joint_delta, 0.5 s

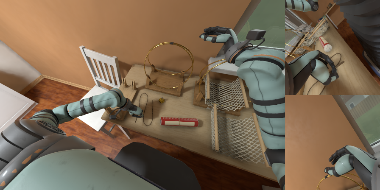R joints 52 29 -21 110 45 -52 116, 579 -12 1163, 25 96 -10, 97 -24 9, 19, tips 13 24 105, 17 55 105, 3 55 106. L joints 9 55 -28 130 82 -71 -6, 314 176 798, 0 0 -100, -31 95 0, 0, tips 15 -33 91, 17 -43 92, 5 -37 55. Torso joints 239. Base. Head 24 49. Camera 130 32 1352, 50 27 -83, 40 -91 -5

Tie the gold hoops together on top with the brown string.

R501500500500500499501499t500500500i500500500m500499500 L520527521537537474546501t500495497i500505497m500499498 B500500500
